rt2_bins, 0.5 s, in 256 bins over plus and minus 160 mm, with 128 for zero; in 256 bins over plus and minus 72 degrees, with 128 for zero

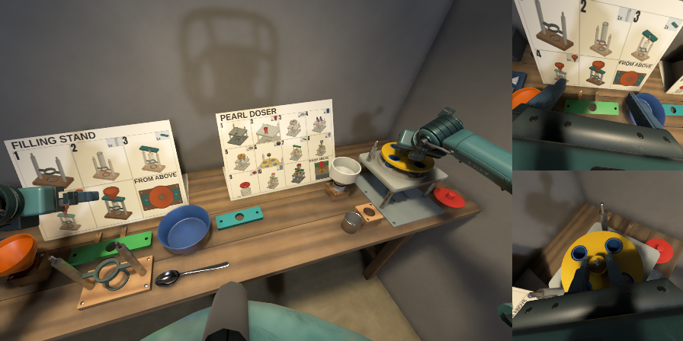R 601 -555 175, 57 -41 -72, -58 -81 0, 29. L 452 382 225, 70 4 -71, 5 -100 -1, 110. Base. Camera 113 -9 578, 74 -7 -67, -10 -99 0

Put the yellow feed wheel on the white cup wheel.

0 128 128 127 128 128 128 153 128 128 128 128 128 128 0 128 128 128
